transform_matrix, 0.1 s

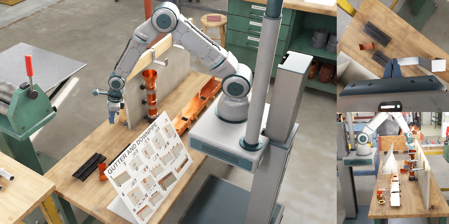R 565 242 212, 19 17 -97, 66 -75 0, 4. Base. Camera -311 1072 1211, 43 -64 -64, -85 -53 -4
matrix: 0.728 0.657 0.195 0.565 0.634 -0.754 0.172 0.242 0.259 -0.002 -0.966 0.212; gripper: 0.004
base: 0.000 0.000 0.000

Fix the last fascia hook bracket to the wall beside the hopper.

matrix: 0.607 0.778 0.162 0.520 0.751 -0.628 0.203 0.225 0.259 -0.002 -0.966 0.246; gripper: 0.000
